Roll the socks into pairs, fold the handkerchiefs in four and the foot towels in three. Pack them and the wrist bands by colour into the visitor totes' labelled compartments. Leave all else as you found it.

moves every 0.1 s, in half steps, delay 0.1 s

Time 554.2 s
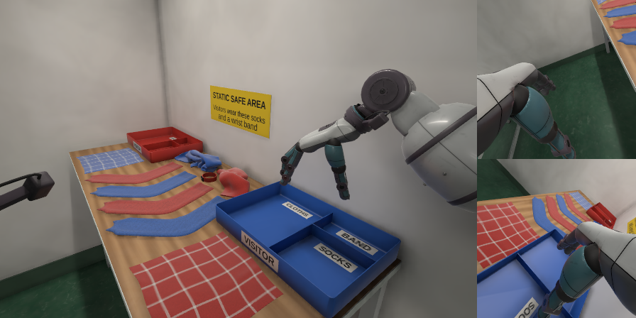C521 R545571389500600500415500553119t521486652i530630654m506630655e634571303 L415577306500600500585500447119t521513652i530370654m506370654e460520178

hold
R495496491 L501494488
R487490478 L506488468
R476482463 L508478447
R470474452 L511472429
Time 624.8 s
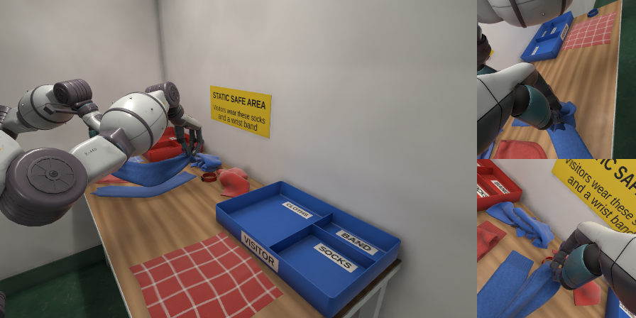C521 R453584484500600500560500580000t520554651i530569654m505566653e412557354 L392583455500600501403500523000t520452654i527433655m506436654e266563501

R491512511 L493514511500502500500
R486520514 L490520515
R486524518 L488524519
R486528518 L487528521
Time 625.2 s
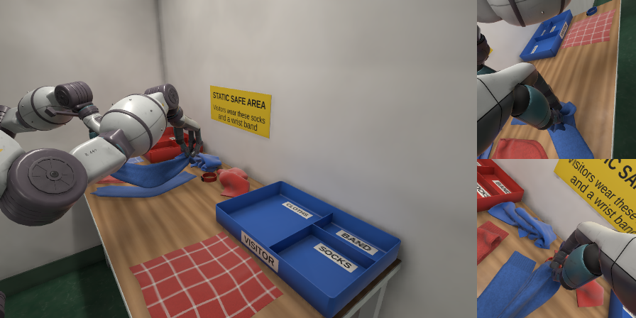C521 R451587486500600500560500580000t520554651i530569654m505566653e410558356 L390587457500600501403499524000t520452654i527433655m506436654e262563502

R484530518 L485530520
R483530520 L485530520
R483530520 L485530520
R485528520 L485530520
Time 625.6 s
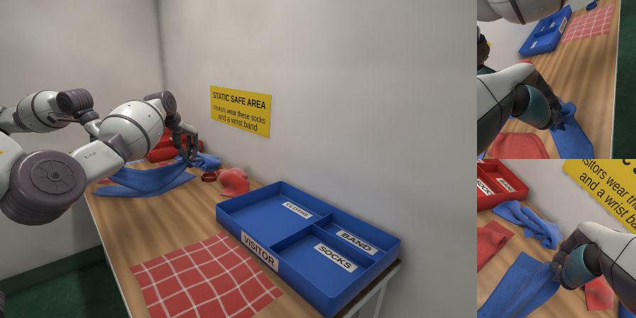C521 R448593491500600500560501580000t520554651i530569654m505566653e407560359 L387593461500600501403500524000t520452654i527433655m506436654e256562502

R485530520 L485532520
R486532518 L486532518
R486532516e493504511 L488532517
R486532514 L488534517
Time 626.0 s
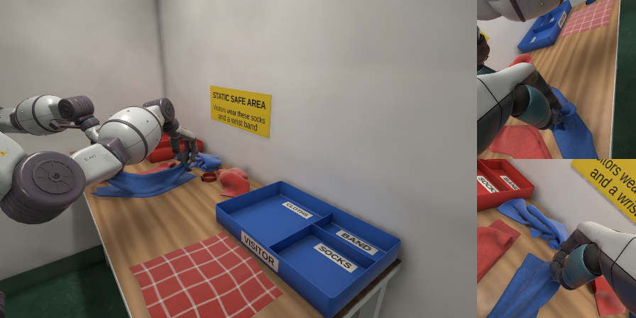C521 R445599495500600500560501580000t520554651i530569654m505566653e405561362 L384599466500600501403500524000t520452654i527433655m506436654e251561503

R488534515 L488534515
R488534515 L488534515
R488534515 L490534513
R491532511 L491532511
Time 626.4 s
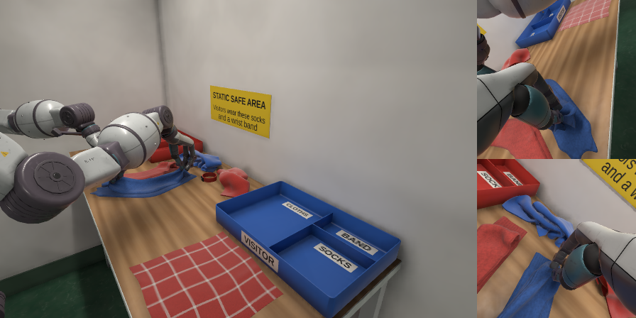C521 R443606498500600500560501580000t520554651i530569654m505566653e402563365 L382607469500600501403499524000t520452654i527433655m506436654e247561502

R493530507 L493528509
R495522507 L495522507
R495516505 L496516503
R498508504 L498510502
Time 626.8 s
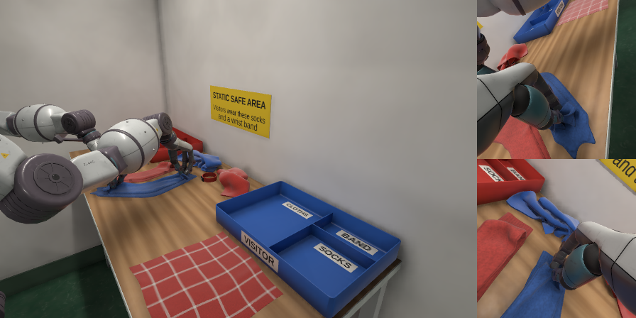C521 R442612500500600500560501580000t520554651i530569654m505566653e400564366 L381612470500600501403500524000t520452654i527433655m506436654e245561502

hold
hold
hold
hold
R502500500t504521491i500483493m501496498 L496500502500496500500t505469487i502521491m500507496
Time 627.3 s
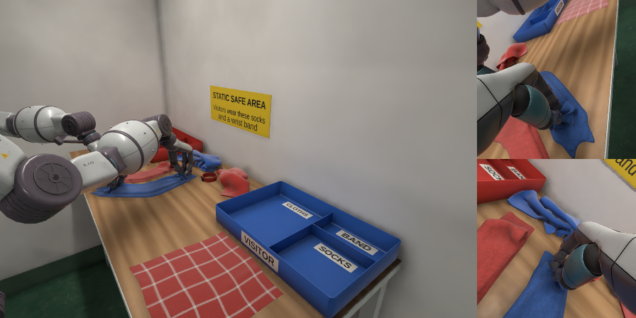C521 R441613500500600500560500580000t520554651i530569654m505566653e400564366 L381613471500600501403500524000t520452654i527433655m506436654e245561501

R504500502t503503497i500496497m501506500 L492500501500494500500t503490495i502503497m500493499
R503500504t501481502i500513500m500519502 L490502499500494500500t500517500i499481500m500483501
R503500504t501472503i499519501m500517501 L492500499500494500500t500526501i496474500m500478501
R503502504t500472503i499520501m500517501 L492500501500494500500t501531500i498475499m500483500
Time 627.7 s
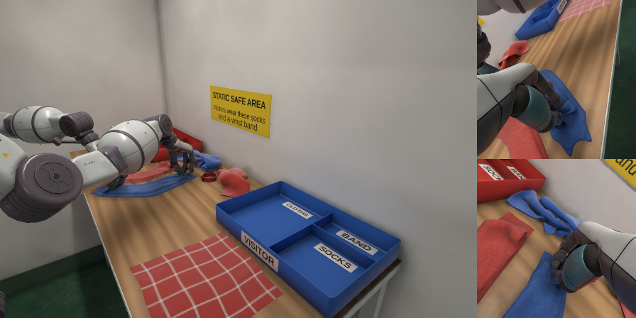C521 R442613501500600500560500580021t522539652i530580654m506581654e400564367 L379613471500600500402500520024t521463654i530418655m506420655e243561500

R506502503t500486501i500510500 L492500501500494500500t500516500i499486500m500485500
R504502502t500496500i500503500 L492502501500494500500t500505499i500495500m500491500
R504502502 L492502501500494500500m500495500
R503502504 L492502501500494500500t500499500i500501500
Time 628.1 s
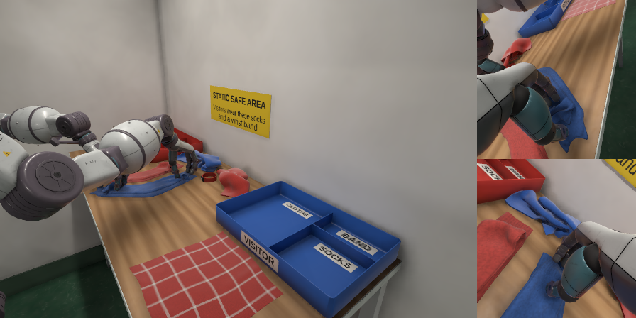C521 R443613501500600500560500580044t521526653i530590655m506590654e400563368 L377613471500600500401500516053t522479653i530405655m506406655e241562499

R503500504 L492500499500494500500
R503500504 L492500499500494500500
R503502504 L490502499500494500500
L490502501500494500500
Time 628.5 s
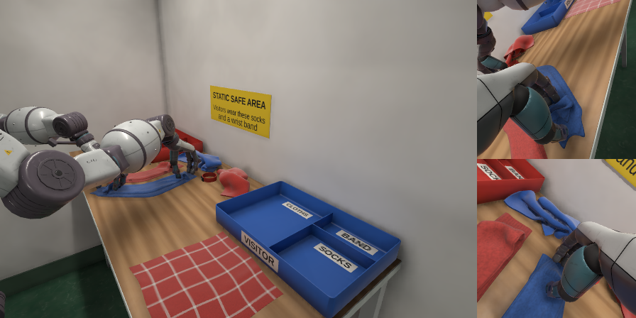C521 R444613502500600500560500580044t521526653i530590655m506590654e400563369 L375613471500600500401500511053t522478653i530406655m506406654e238562498

R504502502 L492500501500494500500
R503502504 L492500501500494500500
R503500504 L492502499500496500500
hold
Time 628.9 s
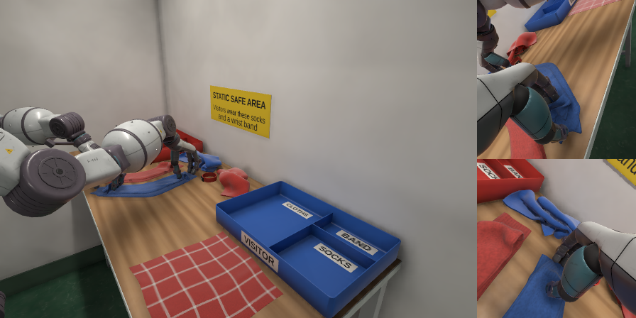C521 R444614503500600500560500580044t521526653i530590655m506590654e400562370 L374614471500600500400500507053t522478653i530406655m506405654e236562497

L498500500500498500500
L500500500
hold
R500498500
R502478500
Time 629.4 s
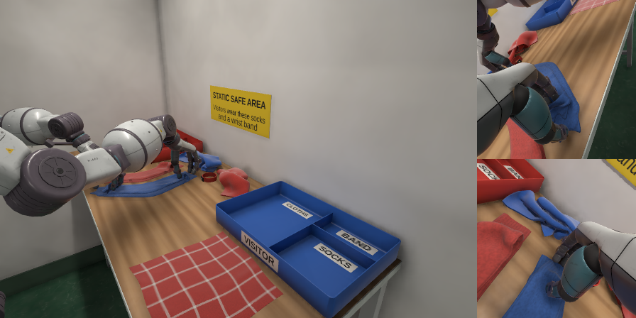C521 R444613503500600500560500580044t521526653i530590655m506590654e400562370 L373614471500600500400500506053t522478653i530406655m506405654e236562497

R502458496500498500500
R500444482500496500500
R497446461500494500500
R494456437500492500500
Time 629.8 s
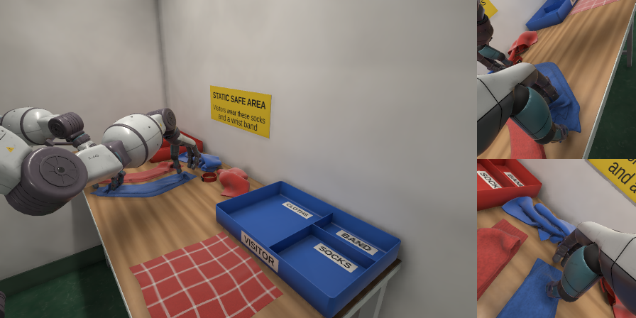C521 R444605501500600500559500581044t521526653i530590655m506590654e403562366 L373614471500600500400500506053t522478653i530406655m506405654e236562497

R492464418500490500500e526504415
R489474406500488502500
R489474404500486502500
R489476404500486502500
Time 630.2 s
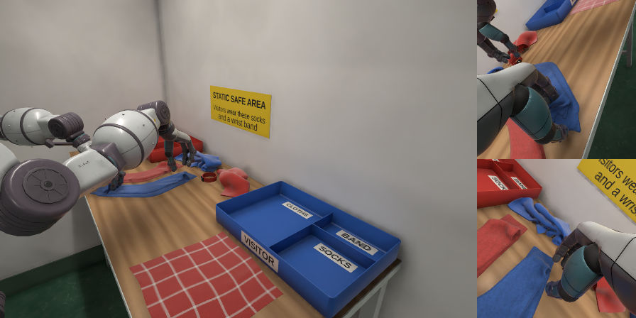C521 R442597484501600501552499585044t521526653i530590655m506590654e408563347 L373614471500600500400500506053t522478653i530406655m506405654e236562497

R489476404498486502500
R488476404498486502500
R486478404498486504500
R479490405500488504500
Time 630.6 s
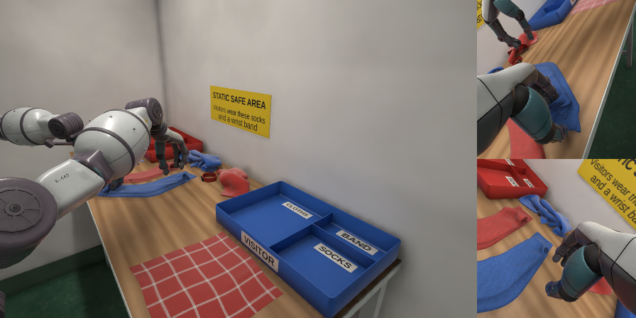C521 R439592464501600501544499590044t521526653i530590655m506590654e410561326 L373614471500600500400500506053t522478653i530406655m506405654e236562497

R473500408500488502500
R465510409498488502500
R459514410498486502500
R456520412498486502500
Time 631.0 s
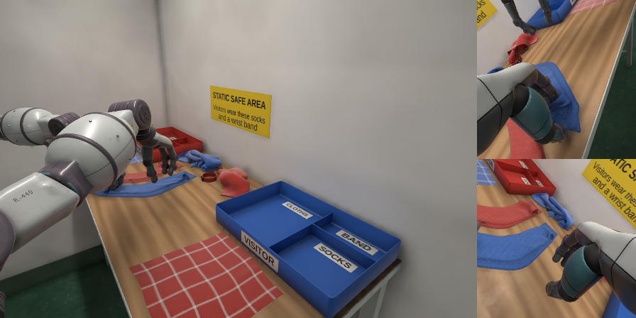C521 R433592445501600501535499594044t521526653i530590655m506590654e408559306 L373614471500600500400500506053t522478653i530406655m506405654e236562497

R456520412500488502500
R461518421500490502500
R466516431500490502500
R474512447498492502500
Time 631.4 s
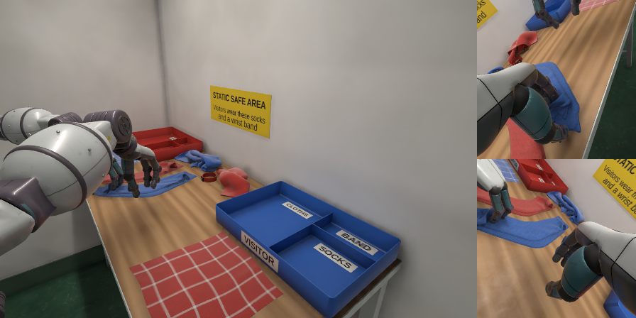C521 R424596428501600501527499596044t521526653i530590655m506590654e404555288 L373614471500600500400500506053t522478653i530406655m506405654e236562497

R481510461498494502500
R489506478
hold
hold
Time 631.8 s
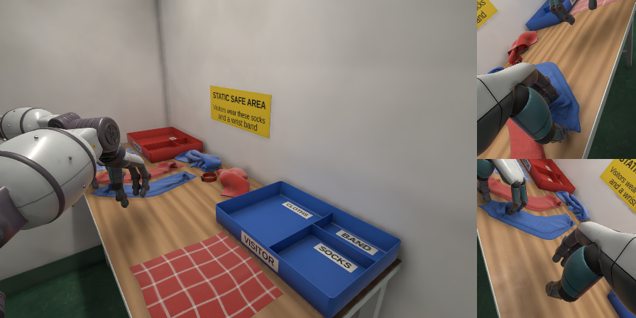C521 R420598421501600500524500597044t521526653i530590655m506590654e403553282 L373614471500600500400500506053t522478653i530406655m506405654e236562497

hold
hold
L502502498499498490500
L504504498498494482500
